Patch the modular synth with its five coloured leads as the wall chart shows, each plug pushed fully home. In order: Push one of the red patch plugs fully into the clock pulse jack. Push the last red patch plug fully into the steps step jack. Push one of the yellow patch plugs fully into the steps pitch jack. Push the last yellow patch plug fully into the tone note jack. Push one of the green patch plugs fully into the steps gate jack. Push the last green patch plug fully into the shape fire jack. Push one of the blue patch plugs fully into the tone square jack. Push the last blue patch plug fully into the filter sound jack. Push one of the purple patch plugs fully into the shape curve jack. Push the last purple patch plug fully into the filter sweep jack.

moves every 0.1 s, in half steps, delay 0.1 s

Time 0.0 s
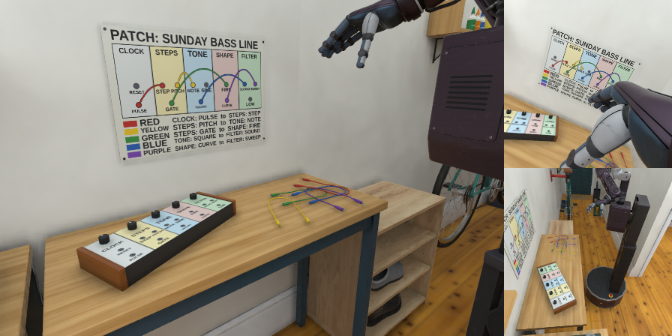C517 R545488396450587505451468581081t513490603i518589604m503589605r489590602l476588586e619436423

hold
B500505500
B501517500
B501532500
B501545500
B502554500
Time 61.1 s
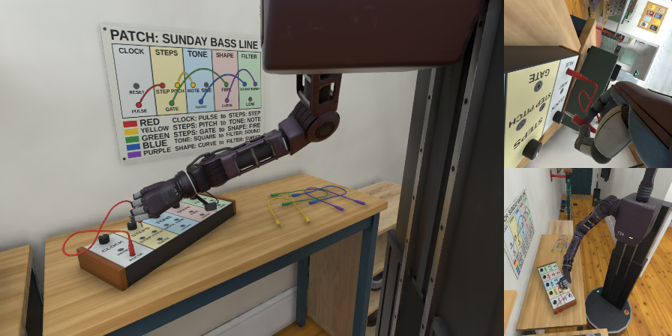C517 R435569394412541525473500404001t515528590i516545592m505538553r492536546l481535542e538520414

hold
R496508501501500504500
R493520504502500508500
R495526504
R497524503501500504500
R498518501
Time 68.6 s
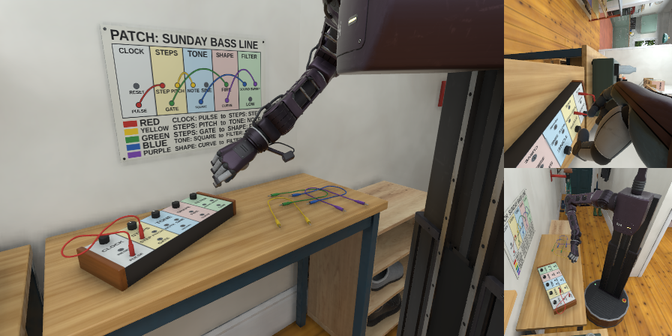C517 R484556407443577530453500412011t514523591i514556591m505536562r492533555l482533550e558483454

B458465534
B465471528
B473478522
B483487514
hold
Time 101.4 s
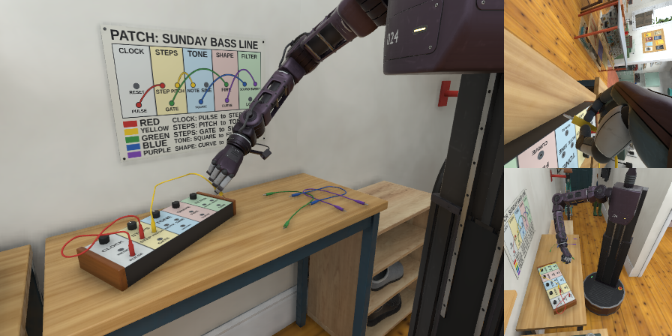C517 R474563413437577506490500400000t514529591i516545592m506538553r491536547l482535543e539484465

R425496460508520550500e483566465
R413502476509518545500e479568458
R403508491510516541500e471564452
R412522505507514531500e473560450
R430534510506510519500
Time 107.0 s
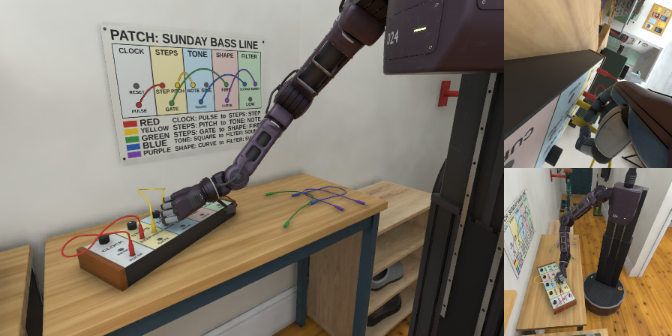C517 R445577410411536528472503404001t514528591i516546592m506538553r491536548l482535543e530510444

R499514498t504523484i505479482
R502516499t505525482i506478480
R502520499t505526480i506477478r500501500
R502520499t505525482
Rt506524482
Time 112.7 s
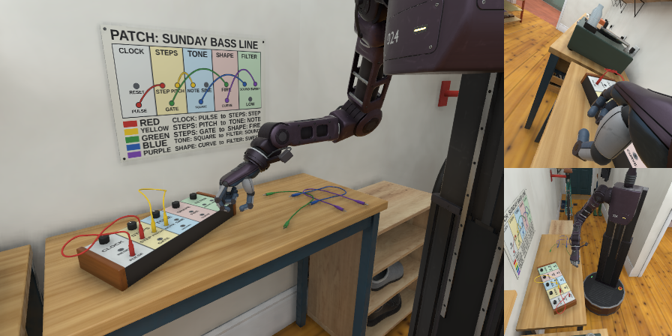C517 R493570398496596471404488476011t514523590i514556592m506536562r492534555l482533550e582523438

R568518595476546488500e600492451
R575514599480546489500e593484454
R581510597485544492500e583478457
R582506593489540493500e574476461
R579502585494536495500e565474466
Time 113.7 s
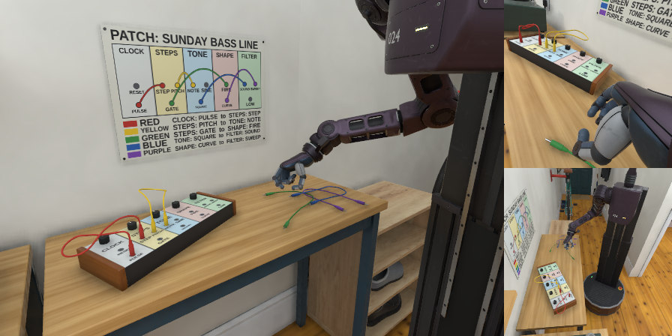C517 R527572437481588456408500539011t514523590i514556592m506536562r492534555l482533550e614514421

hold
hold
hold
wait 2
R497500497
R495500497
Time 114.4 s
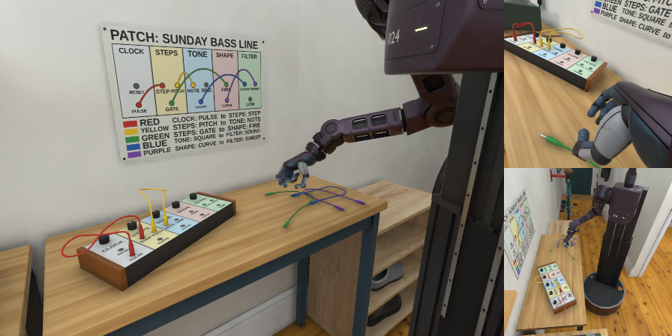C517 R528572438481588457408500540011t514523590i514556592m506536562r492534555l482533550e614514421

hold
hold
hold
R498510492
R494522485
R489538478
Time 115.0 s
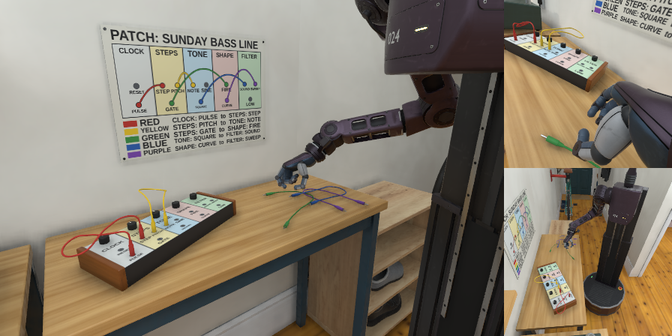C517 R527574437481588457408500539011t514523590i514556592m506536562r492534555l482533550e614515420

R488550474499502498500e484516494
R488554472e484512503
R488554474
R491554476
R491552478
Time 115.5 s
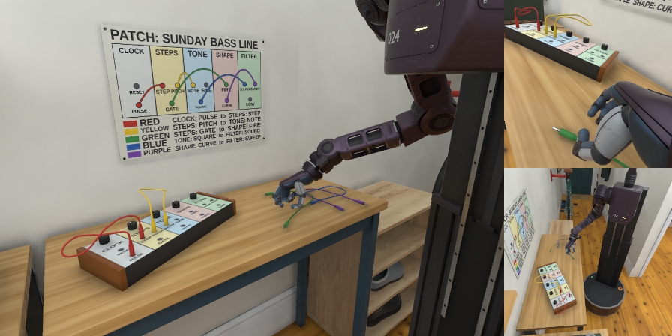C517 R525586431481588457408500540011t514523590i514556592m506536562r492534555l482533550e610518419

R492546481
R494536485e484510503
R495524491e491502513
R496516495e494498516
Re497498511
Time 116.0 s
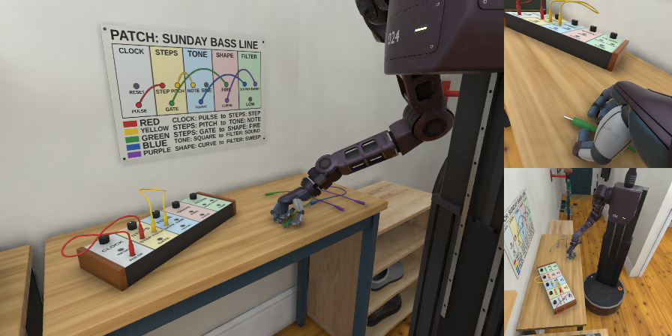C517 R523596428481588457408500540011t515523590i514556591m506536562r492534555l482533550e605521419

hold
hold
hold
Rt500504501i501496501
R499502498
Ri500496501
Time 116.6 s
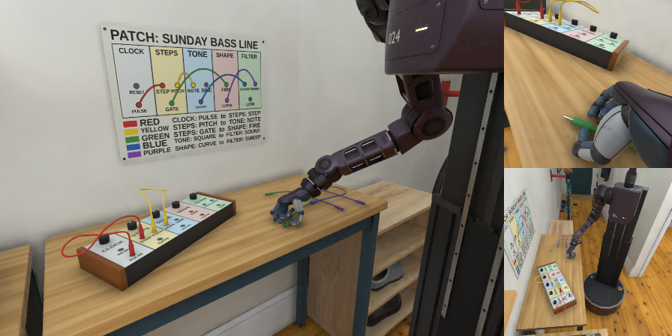C517 R523596428481588457408500540009t515524590i515554591m506536562r492534555l482533550e605521420

R499502496500502500500t499503500i500495500
Ri500495500
Rt499502500i500495500
Rt499497500i500495500
Rt499499499i500499499
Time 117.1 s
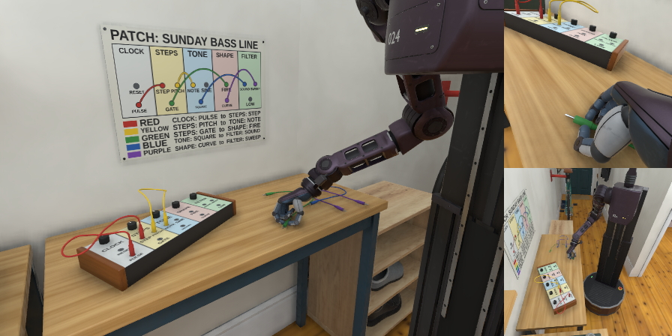C517 R524596428481588457409500541002t515527590i515548592m506536562r492534555l482533550e605521420

Rt500504498i501496497m500500499r500500498l501500498
R499502498t501510496i502493495m500500497
Rt501510496i502492496r500500497
Rt501510496i501492496m500500497l500500498
Ri500491496m500500497r500500498
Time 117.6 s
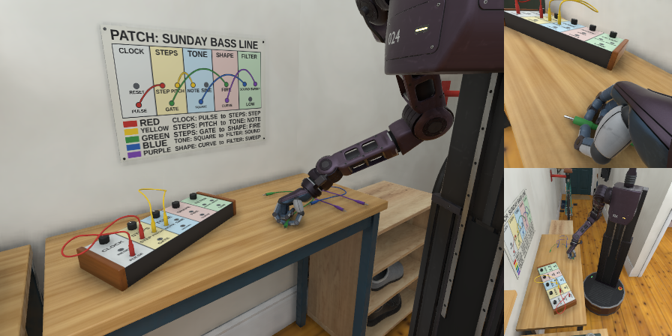C517 R524596428481588457409500541001t515528589i518546591m506537559r492534553l482533548e605521420

Rt501511496r500500498l500500498
Rm500500497r500500498l500500498
Ri502491495r500500498
hold
Rm500500498r500500498l500501498
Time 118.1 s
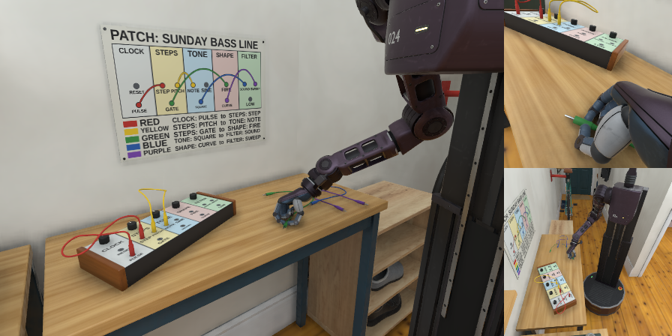C517 R524596428481588457409500541000t515529590i516546591m506537555r492534550l482533545e605521420

hold
hold
Rm500501499r500501499l500501499
R499498498
R499494498
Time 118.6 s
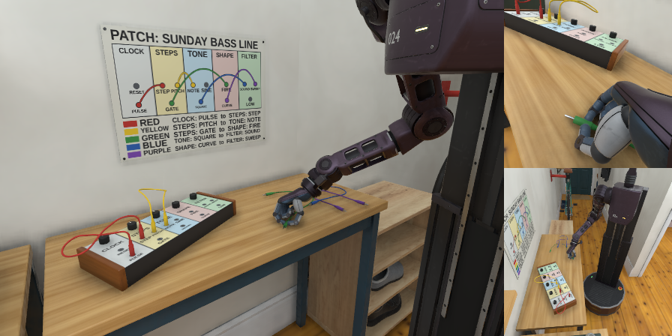C517 R524596428481588457409500541000t515529590i516546591m506537553r492534548l482535544e605521420

R498482499t501509496i502492496r500501499
R498468499t500505497i501495497
R499456496t500504498i500496498
R499444498i498495497r499501500
R498444499i500496498
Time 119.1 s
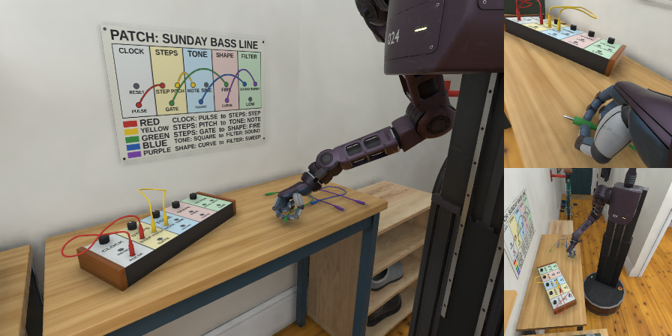C517 R524589428481588457409500541001t515529590i516546592m506538553r492535547l482535543e609519419

R499456498t501505498
R499474496
Rt501504498
R498498499
hold
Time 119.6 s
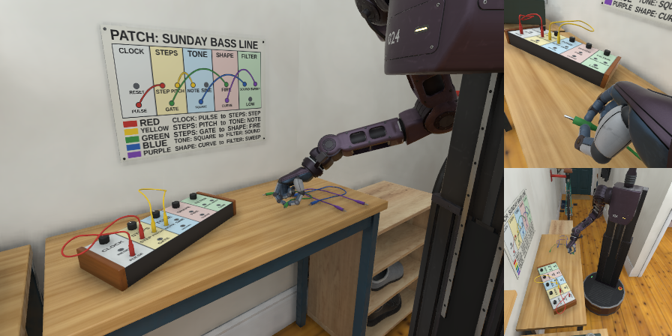C517 R524581428481588457409500541001t515529590i516546592m506538553r491536547l482535543e612517418

hold
R499490502502496499500
R500476506504494499500
R502454514507490496500
R504438522509486495500
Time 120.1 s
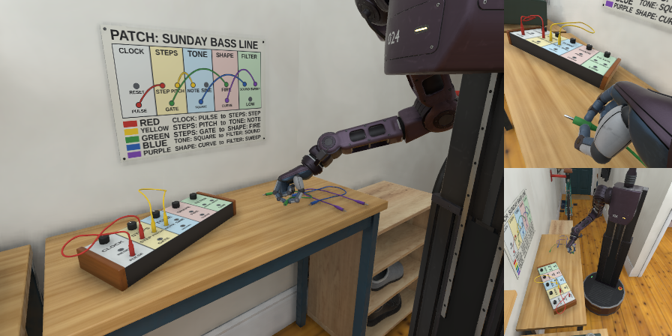C517 R524578429483589458408500539001t515528590i516546592m506538553r491536547l482535543e613515421

R504426526512484497500t501505498
R502422529512482497500t501506497i501494497
R502420529512482497500t501507497i501493496e508456550
R502420527510482497500t501508496i501492495e505466538
R501420523512482497500t501510496i502492495e501482523
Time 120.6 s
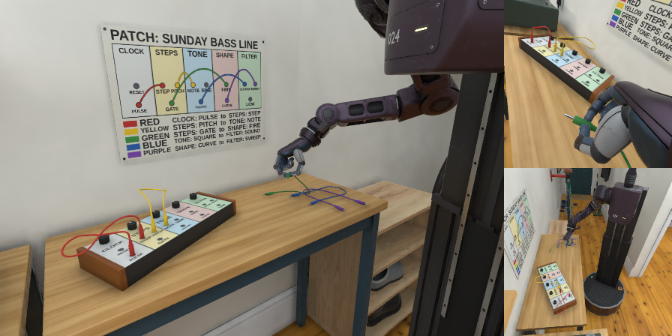C517 R526558437491593465403500525000t516529590i516546591m506538553r491536547l482535543e616505433

R501418523512482497500t501511495i502491494e494494514
R499418523512480499500i501490494e489502512
R497418524512480499500t502512494i499489493e487492525
R496420520512482499500
R493420519512480499500
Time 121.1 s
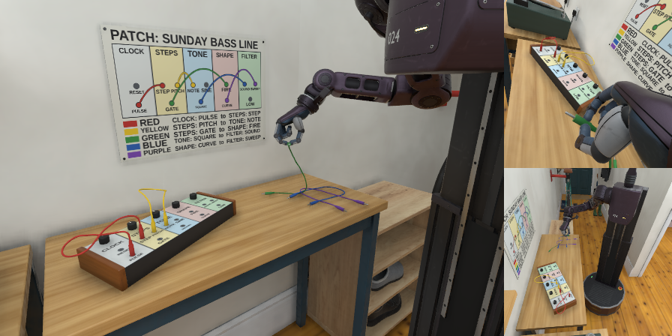C517 R526538444498597475400500508000t515529590i516546592m506538553r491536547l482535543e613502438

R488420514513478500500
R484418509513478500500
R477422499515476500500
R471430488517474501500e465456556
R469446480515476502500t501509495i502491494e467460550
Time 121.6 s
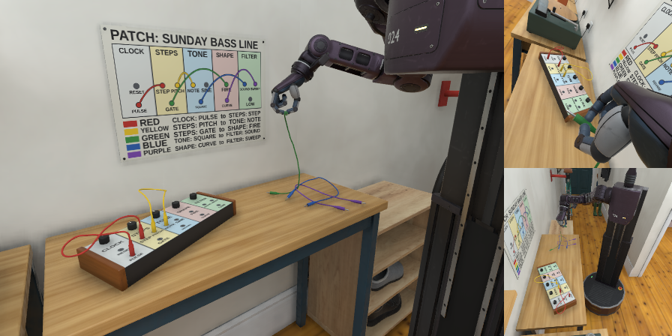C517 R523518447502599486401500489000t516529590i516546592m506538553r491536547l482535543e607491452

R470460476511480503500t501506497i501494497
R477478480507488502500t501505498i501495498
R485488484504492501500
Rt500505498i501495497
R496498495
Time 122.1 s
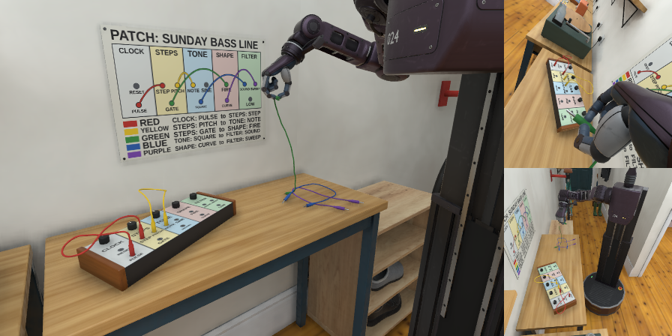C517 R517510443502600495403500476000t516529591i516546592m506538553r491536547l482535543e601487458

hold
hold
hold
hold
hold
hold
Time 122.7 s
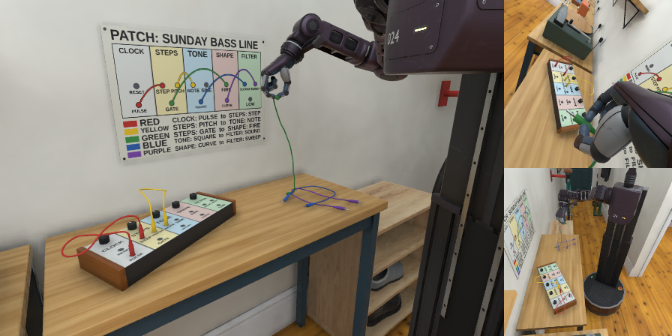C517 R517510443502600494403500475000t516529591i516546592m506538553r491536547l482535543e601487459

R501494502499502504500
R502488508498504507500
R507476517494508514500
R511468524491510519500
R513464530490512524500
R513462530491514526500
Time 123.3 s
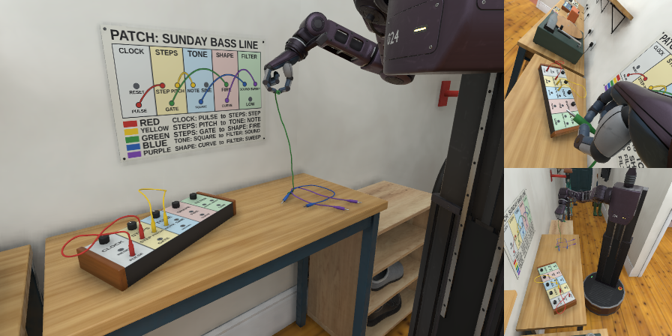C517 R518506446492599491402490480000t516529591i516546592m506538553r491536547l482535543e605490454

R514462531490514528500
R513462530491512528500
R513462530491512526500
R512464528493510525500
R509470524494510523500
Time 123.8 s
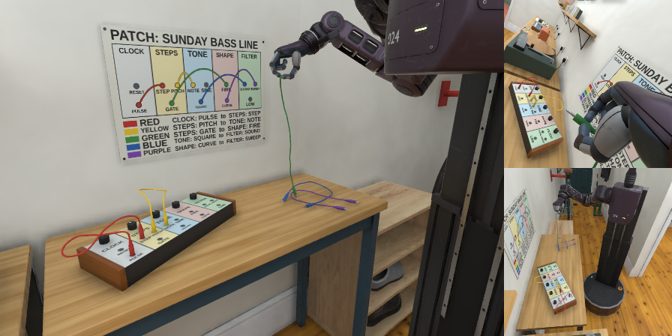C517 R522495455466593484407464494000t516529591i516546592m506538553r491536547l482535543e610499444

R506476519497508518500
R503482512497506511500
R502488506498502507500
hold
hold
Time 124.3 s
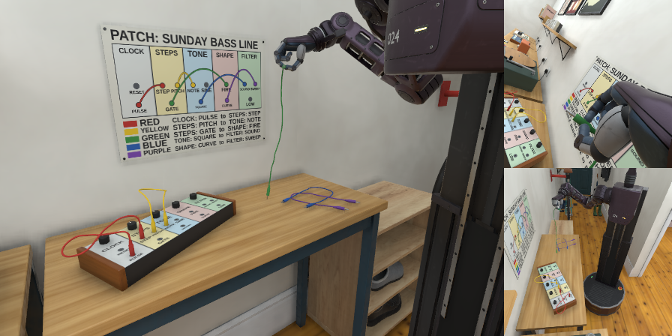C517 R523490459454587484412453500000t516529591i516546592m506538553r491536547l482535543e610502442

hold
hold
hold
hold
hold
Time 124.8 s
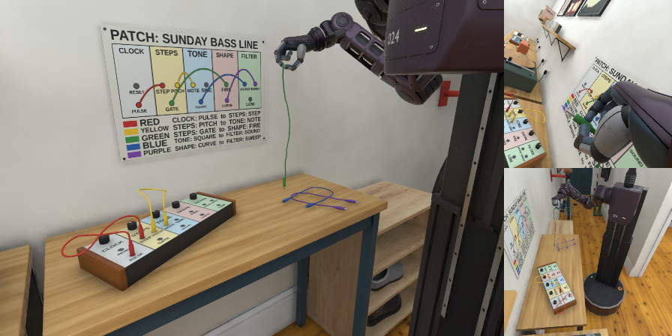C517 R523490459454587484412453500000t516529591i516546592m506538553r491536547l482535543e610502442

hold
hold
hold
hold
hold
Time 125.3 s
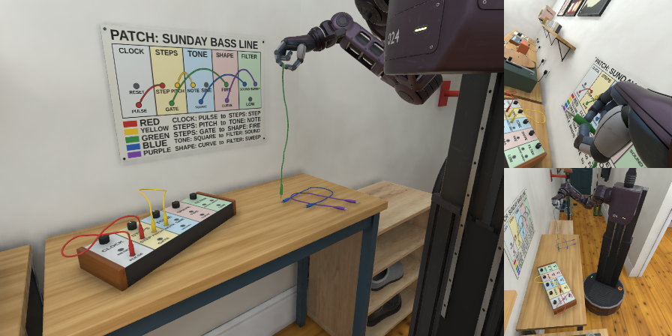C517 R523490459454587484412453500000t516529591i516546592m506538553r491536547l482535543e610502442

hold
hold
hold
hold
hold
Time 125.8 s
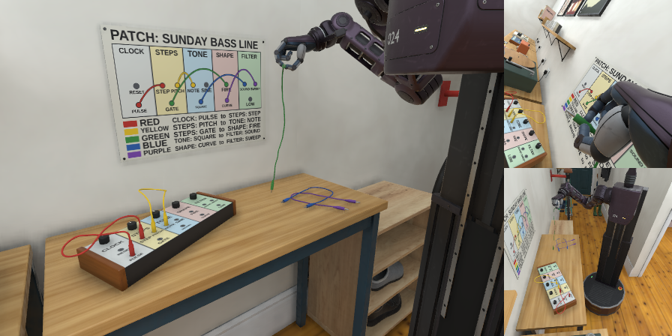C517 R523490459454587484412453500000t516529591i516546592m506538553r491536547l482535543e610502442

hold
hold
hold
hold
hold
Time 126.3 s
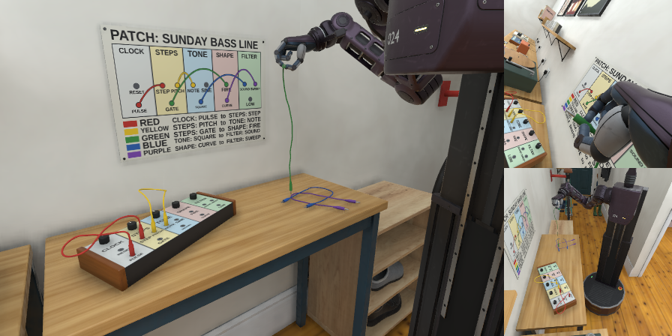C517 R523490459454587484412453500000t516529591i516546592m506538553r491536547l482535543e610502442

R498500486502496499500
R498502473503488497500
R498508451504476493500
R497514432505466490500
R496524424506460492500t499505498i501494497e500490508
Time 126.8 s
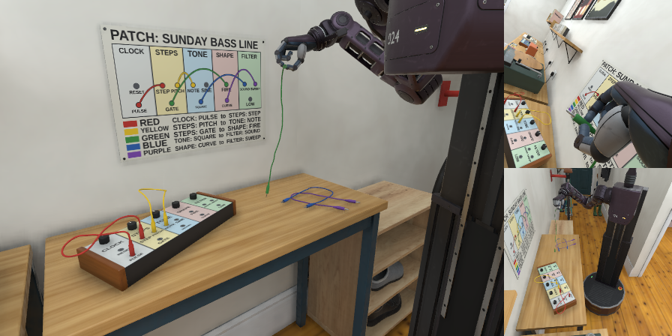C517 R523491452458589481411456489000t516529591i516546592m506538553r491536547l482535543e610501443

R495536420506458492500t499506497i501493496e511480507
R493552427507462494500t499508496e507488502
R489566436507466494500t500509495i502491494
R485578448505474496500t500510495i502490494
R481586458506478498500t501511494i502489493
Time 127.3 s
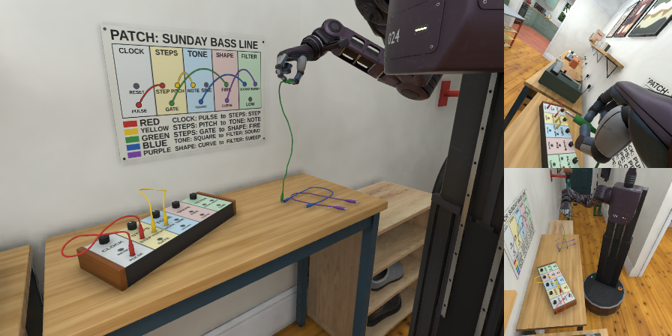C517 R522504435471592474417463458000t515529591i516546592m506538553r491536547l482535543e610501443

R478592463508484500500
R475590464513486502500
R470588463520488503500
R466586462525488505500
R463582461527490507500
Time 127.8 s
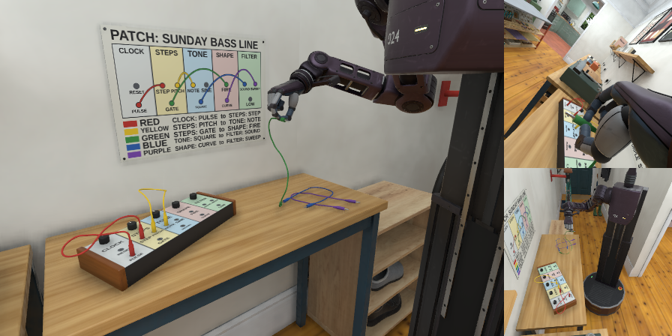C517 R516527426474595481425467443000t515529590i517545592m506538553r491536547l482535543e606510438

R461580459528490509500
R454574457531490512500
R449566455533490513500
R442556453532490518500
R440548451533488519500
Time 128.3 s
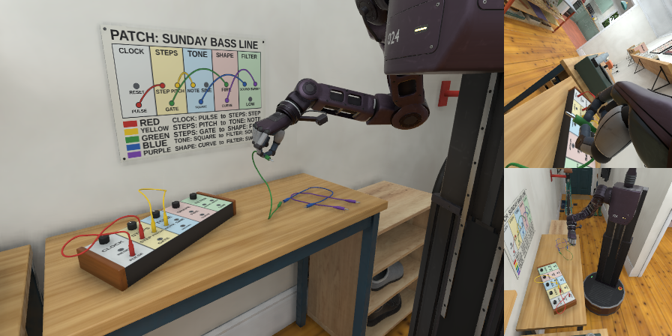C517 R505546416465594503433478429000t515529590i517545592m506538553r491536547l482535543e598520431

R435542448533488521500e453548454
R435534448532488522500e452544452
R430526448530486524500e450538452
R430522448530486524500e451530460
R428520448529486527500e450526465
